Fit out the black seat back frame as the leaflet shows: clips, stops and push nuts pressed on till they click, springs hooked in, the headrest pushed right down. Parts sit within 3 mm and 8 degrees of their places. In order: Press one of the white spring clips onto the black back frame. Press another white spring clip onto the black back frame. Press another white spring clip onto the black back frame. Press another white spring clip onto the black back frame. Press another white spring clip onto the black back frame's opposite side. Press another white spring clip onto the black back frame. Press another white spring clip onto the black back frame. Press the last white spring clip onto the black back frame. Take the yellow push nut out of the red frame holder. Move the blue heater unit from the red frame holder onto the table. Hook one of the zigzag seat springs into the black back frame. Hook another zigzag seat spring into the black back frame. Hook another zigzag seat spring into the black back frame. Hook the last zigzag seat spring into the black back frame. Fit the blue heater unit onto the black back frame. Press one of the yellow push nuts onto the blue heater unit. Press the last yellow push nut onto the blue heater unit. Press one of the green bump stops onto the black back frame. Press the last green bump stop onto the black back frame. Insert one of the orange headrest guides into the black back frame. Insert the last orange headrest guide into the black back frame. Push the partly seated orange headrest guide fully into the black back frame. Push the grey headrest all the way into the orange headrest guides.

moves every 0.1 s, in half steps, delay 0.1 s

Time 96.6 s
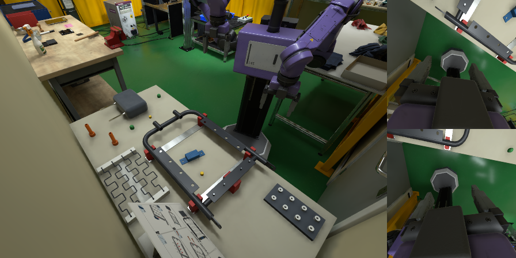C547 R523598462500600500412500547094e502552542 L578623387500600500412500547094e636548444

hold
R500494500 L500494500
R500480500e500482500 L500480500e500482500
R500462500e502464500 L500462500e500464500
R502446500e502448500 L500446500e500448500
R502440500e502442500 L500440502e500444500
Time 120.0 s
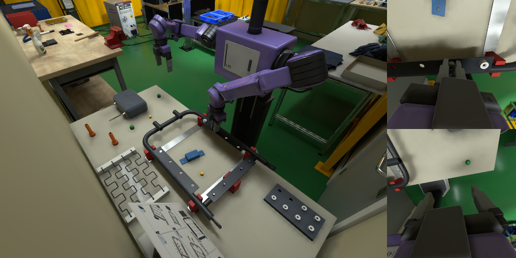C547 R455629489500600500433500575094e472601567 L523670406500600500455500589018e576566363

L500500500
hold
L500498500
L500482500
L502464496
L516442482
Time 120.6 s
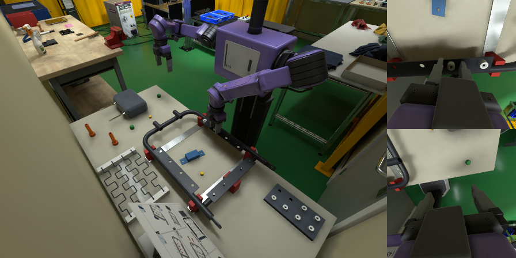C547 R455629489500600500433500574094e472601567 L523670406500600500455500589040e576565364

L534430461500498500500e582472483
L562434430500494500500e624484471
L583448402500492500500e655502466
L599468382500490498500e674524469
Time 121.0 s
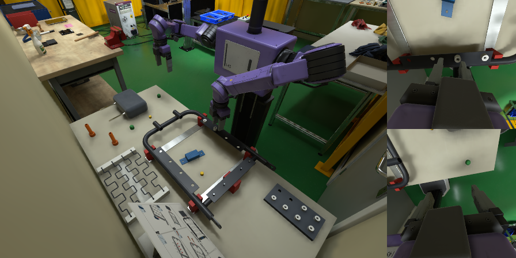C547 R455629489500600500433500574094e472601567 L527659401500600500454500589040e588561361

L606482375500490498500e681546479
L608494373500490498500e682568492
L608502373498490498500e678592505
L608508373498490498500e671620521
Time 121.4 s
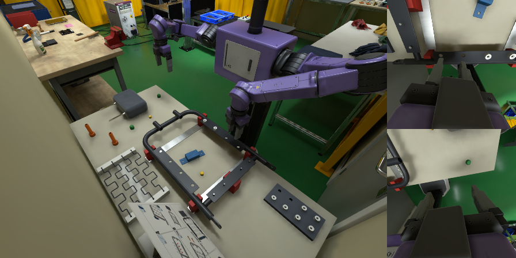C547 R455629489500600500433500574094e472601567 L544655382499600500449499586040e618567357

L608512375498490498500e655664535
L606516375498490498500
L608522375498490496500
L608526375498490496500
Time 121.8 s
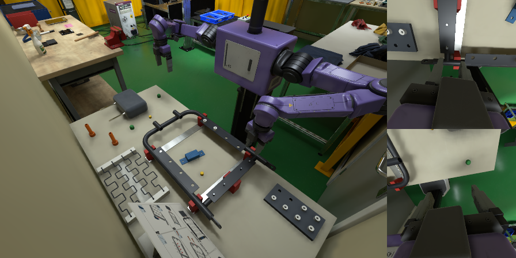C547 R455629489500600500433500574094e472601567 L561656361499600500445499583040e645592362

L610530375498490496500
L610534375498490496500
L610538375498490496500e519562544
L608544375498490496500e509548531
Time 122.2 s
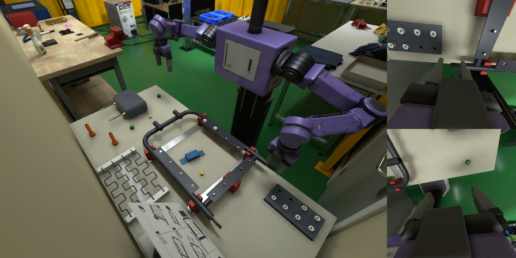C547 R455629489500600500433500575094e472601567 L578660341499600501440499580040e655616374

L606552379498490498500e498542520
L594562392498490498500e497524510
L580570408498492498500e498508502
L557568436498494498500
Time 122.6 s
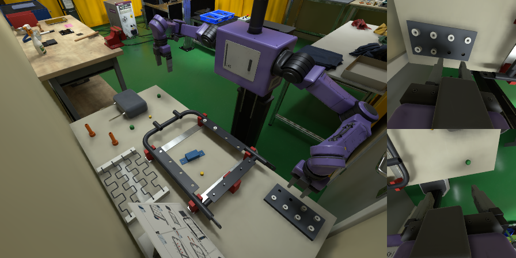C547 R455629489500600500433500575094e472601567 L595668321499600501436499577040e656623378

L535556459
L516536480e500496498
hold
hold
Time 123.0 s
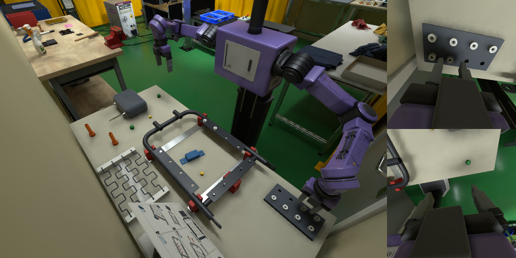C547 R455629489500600500433500574094e472601567 L602677313500600501434499575040e655623377

L502502500
hold
hold
L502516500500498500500
L504530502
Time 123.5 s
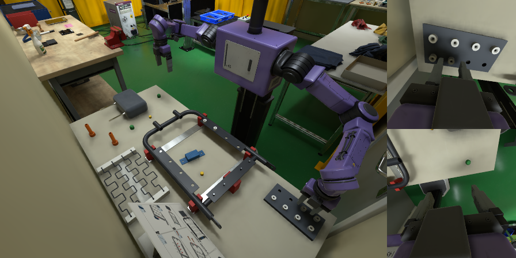C547 R455629489500600500433500574094e472601567 L602678313500600500434500575040e655623377

L504540502
L502538502
L502526500
L500512500498500500460
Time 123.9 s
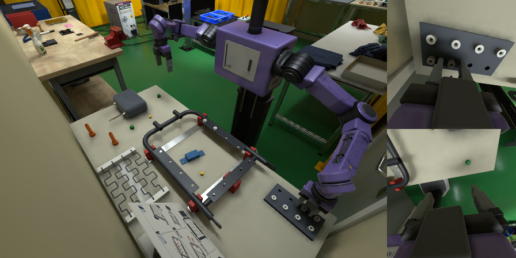C547 R455629489500600500433500574094e472601567 L603684313500600500433500575040e655624378

Le498508504
hold
hold
L500498500
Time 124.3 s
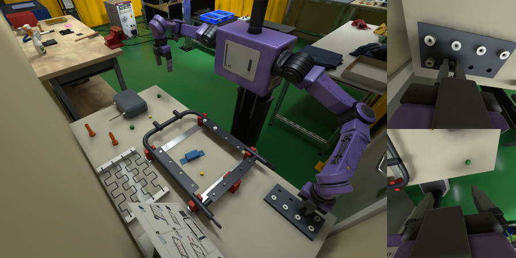C547 R455629489500600500433500574094e472601567 L603685313500600499433501575017e655625378

L500484500
L498464504
L486438519e510482499
L470420537500502500500e510480499
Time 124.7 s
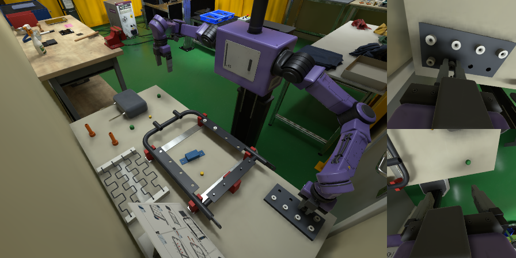C547 R455629489500600500433500574094e472601567 L603683313500600499433501575017e655624378

L447414565502506500500e510480499
L428418587502510500500e507472493
L414428603502510500500e503466486
L407440613502512498500e498460478
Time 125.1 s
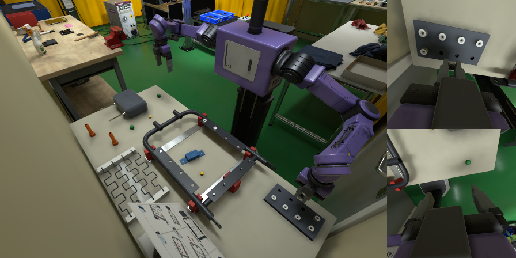C547 R455629489500600500433500575094e472601567 L596670321500600499435501576017e657621379

L403448618502512500500
L400456620502512500500
L400462622502510500500
L400468624502510500500
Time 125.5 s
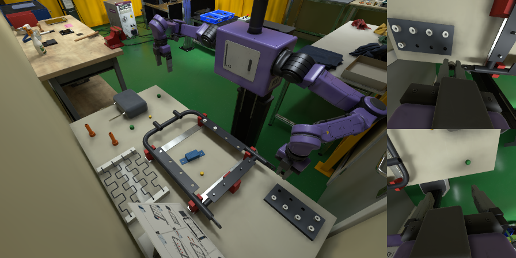C547 R455629489500600500433500575094e472601567 L580661339501600499440501580017e656614374

L400472624502510500500
L398476624502512502500
L398480624502512502500
L398486624502512502500
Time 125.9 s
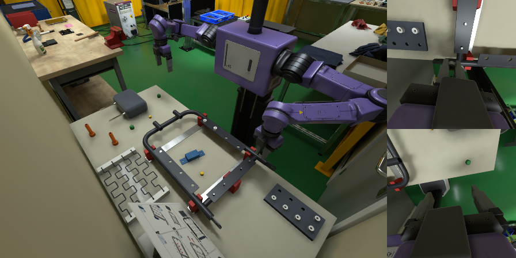C547 R455629489500600500433500574094e472601567 L564656359501600499445502584017e647596363

L398494624502510502500
L398506624504510502500
L407524615504510502500e334428490
L421540598504510502500e352462496
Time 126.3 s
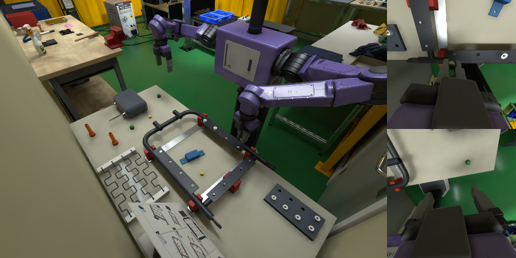C547 R455629489500600500433500574094e472601566 L546655381502600498451502587017e616569356

L444548568e390492496
L467546541e430506496
L486532519
hold
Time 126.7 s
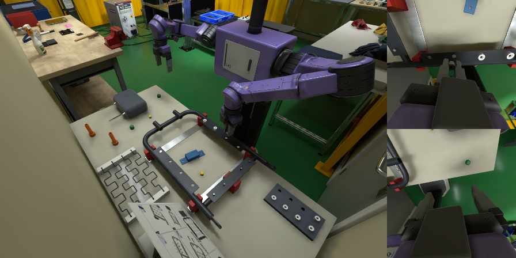C547 R455629489500600500433500574094e472601567 L537661392501600499454501589017e602568356

hold
hold
hold
L498514500500502500500
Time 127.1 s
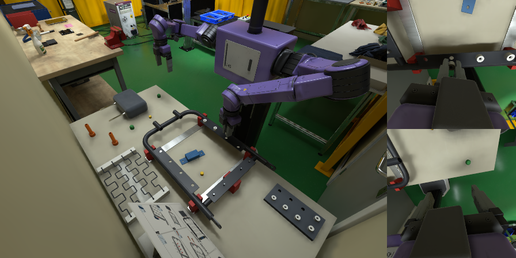C547 R455629489500600500433500574094e472601567 L536663393500600500454500589017e600569356

L498526498
L498536500502502498500
L498534498
L498532500
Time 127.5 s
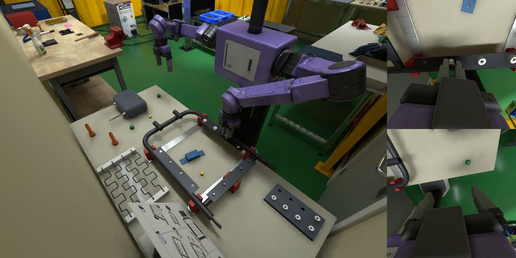C547 R455629489500600500433500575094e472601567 L536667393501600500455500589017e598570355

L500528500
hold
L500512500
L500512500500500500500
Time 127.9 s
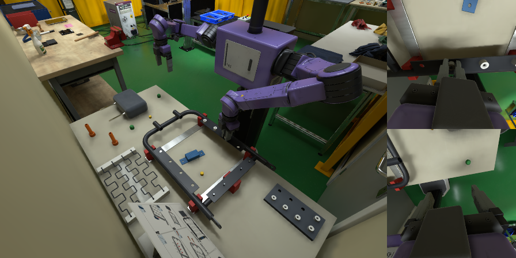C547 R456629489500600500433500574094e472601567 L536670393501600500455500589017e596571355

hold
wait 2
L500506500
L500502500e502508498
L500500500
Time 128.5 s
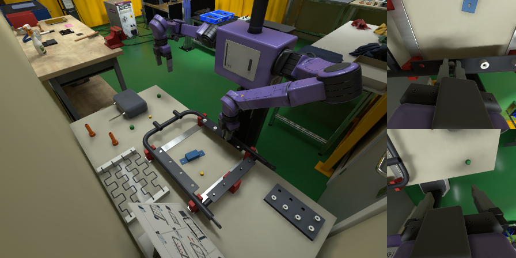C547 R455629489500600500433500574094e472601567 L536670393501600500455500589017e596571355

L498496500
hold
hold
hold
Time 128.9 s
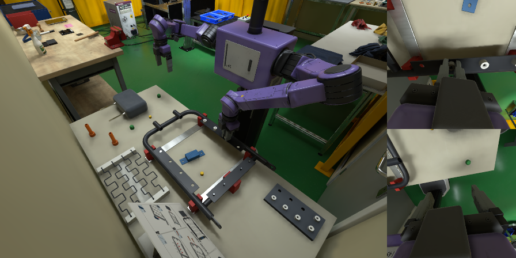C547 R455629489500600500433500575094e472601567 L536670393501600500455500589017e597572355

L500498500
L500502500500500500523
L500504500
hold
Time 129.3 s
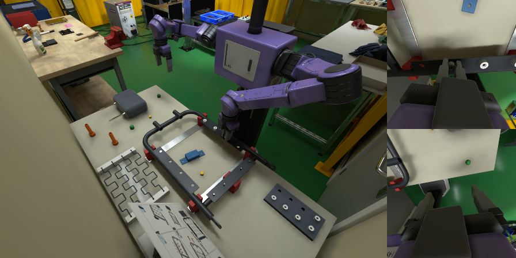C547 R455629489500600500433500575094e472601567 L536670392501600500455500589034e597572355

hold
L500498500
L502484500
L502466496
L512444485
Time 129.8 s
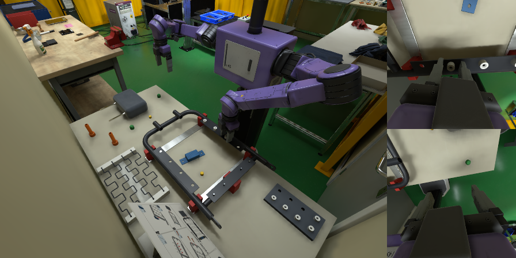C547 R455629489500600500433500574094e472601567 L536670393501600500455500589040e597572355

L526430467502500496500e572484504
L549434435503500494500e606500501
L573448405505500490500e631524502
L589466385505500489500e640544505
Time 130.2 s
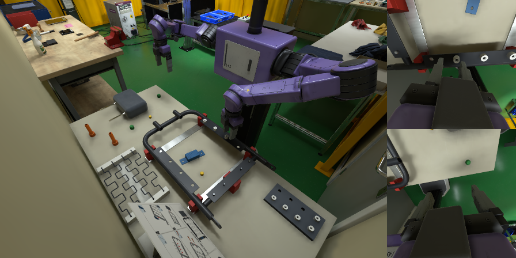C547 R455629489500600500433500574094e472601567 L540659386502600501455500589040e613570355

L596482376505500487500e634564510
L598494374505500487500
L598502374505500487500
L600508374505500487500
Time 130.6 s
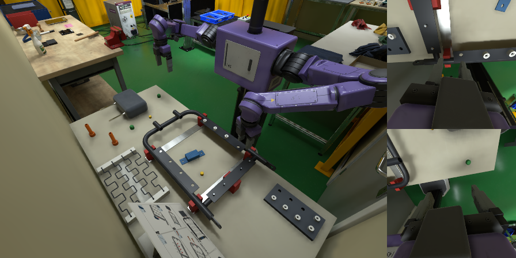C547 R455629489500600500433500574094e472601567 L554655369507600504455499589040e630578357

L600512374506500485500
L600516374504500484500
L600520374504500484500
L602522374503500486500
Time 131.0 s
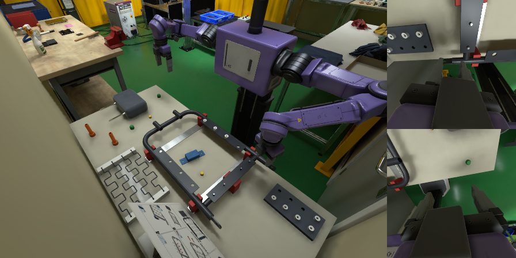C547 R455629489500600500433500574094e472601567 L569657348514599508455499589040e643590361

L602526376503502486500
L604530376503502486500
L604536378504500484500
L603542382506500485500
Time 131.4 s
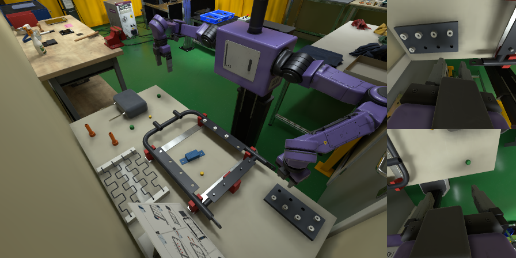C547 R455629489500600500433500574094e472601567 L586660328520597511456499590040e647596363

L603550386505500487500
L595556402503500488500
L587562419501500490500e460484478
L564560447499502492500e468494482
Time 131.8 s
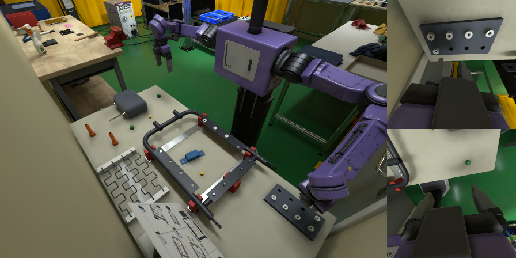C547 R455629489500600500433500574094e472601567 L602668310527595515455498589040e642591360

L543550471499502494500e479506488
L521532488e490504495
L510516497
hold
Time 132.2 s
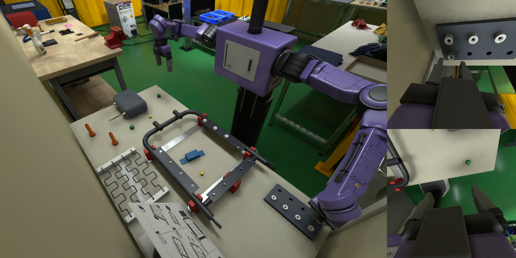C547 R455629489500600500433500574094e472601567 L611677304531594516456500590040e638591358

hold
hold
L508514503
L513528505500498500500
